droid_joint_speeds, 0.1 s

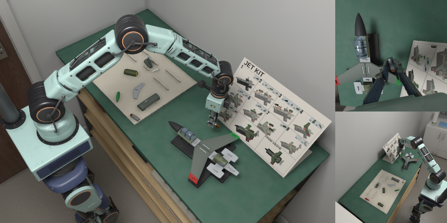R joints 18 52 -15 78 15 53 30, 559 -269 112, -1 0 -100, 92 40 0, 17. Torso joints 455. Base. Camera -74 -754 1203, 38 47 -80, 78 -62 0

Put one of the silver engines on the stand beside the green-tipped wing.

[0.43, 0.25, -0.13, -0.49, 0.11, 0.29, 0.10, 0.90, 0.000, 0.000, 0.000, 0.00]
